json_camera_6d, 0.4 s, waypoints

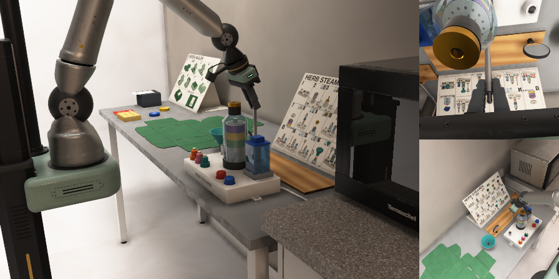R 135 -105 1321, 41 81 41, -41 -23 88, 11. Base. Camera 491, -4 -96 -28
{"arm": {"position": [0.135, -0.105, 1.321], "rotation": [-0.813, 0.532, -0.236, -0.409, -0.234, 0.882], "gripper": 0.011}, "base": [0.000, 0.000, 0.000]}

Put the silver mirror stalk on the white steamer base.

{"arm": {"position": [0.056, -0.123, 1.370], "rotation": [-0.815, 0.529, -0.238, -0.411, -0.237, 0.880], "gripper": 0.000}, "base": [0.000, 0.000, 0.000]}
